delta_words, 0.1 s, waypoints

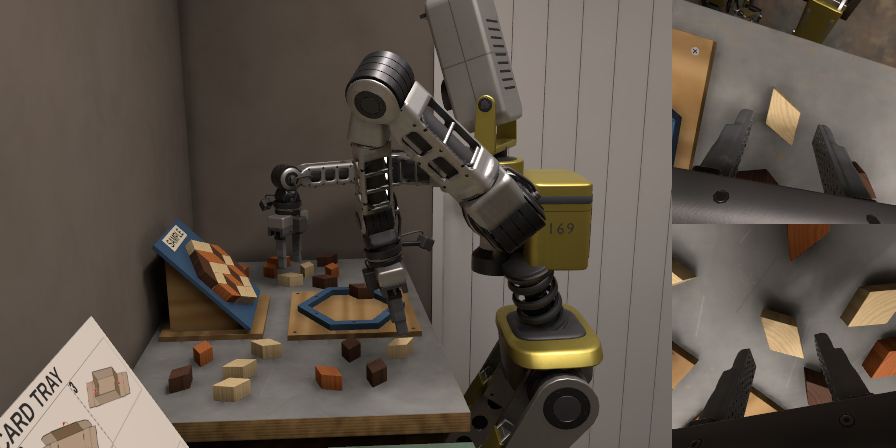R -125 473 1643, 0 100 0, 51 0 86, 54. L 106 471 1206, 20 98 2, 9 1 -100, 54. Base. Camera 538, -1 23 97, 100 2 0

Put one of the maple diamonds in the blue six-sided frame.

R left 1 down 2 near 1 tipaway 0 L tipaway 0 B500500500
